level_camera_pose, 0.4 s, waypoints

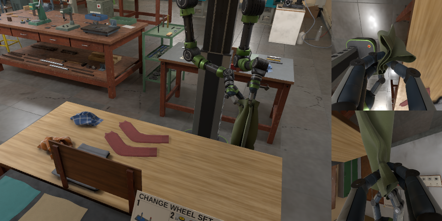R 522 830 1418, 56 54 -63, 75 0 66, 0, tips 0 -9 146, 12 6 147, -12 7 148. L 547 780 1370, 0 100 0, -43 0 -90, 0, tips 0 3 143, 12 -11 147, -12 -10 148. Base. Camera 1832, 2 53 85, 100 -3 0
R630707605556554437575500566000t500500500i500500500m500500500 L637695593500600500457500410000t500500500i500500500m500500500 B500500500

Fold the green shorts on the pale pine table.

R628707604557557441571501570000t500531481i500476486m500474485 Lt500476484i500523488m500526486
